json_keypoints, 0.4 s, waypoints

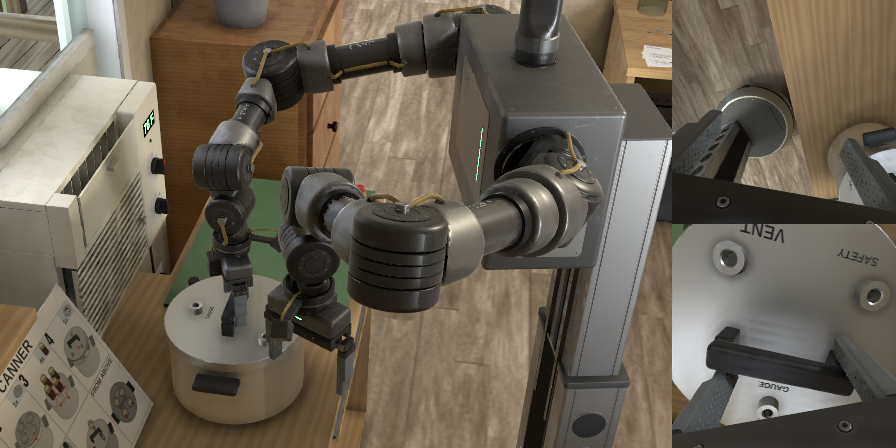R 519 -60 187, 0 0 -100, -24 97 0, 90. L 399 316 369, 0 0 -100, 77 -64 0, 110. Base. Camera 441 1367 1334, -6 -82 -56, -100 6 2
{"right": {"points": [519.5, -59.7, 306.8, 532.4, -113.5, 186.9, 506.2, -6.4, 186.7]}, "left": {"points": [400.0, 315.9, 489.3, 449.4, 274.2, 369.2, 349.5, 357.3, 369.5]}, "base": [0.0, 0.0, 0.000]}

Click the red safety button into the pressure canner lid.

{"right": {"points": [526.6, -75.2, 352.1, 562.1, -121.2, 233.5, 509.2, -24.5, 231.5]}, "left": {"points": [400.5, 315.9, 489.4, 450.0, 274.2, 369.2, 350.0, 357.3, 369.5]}}
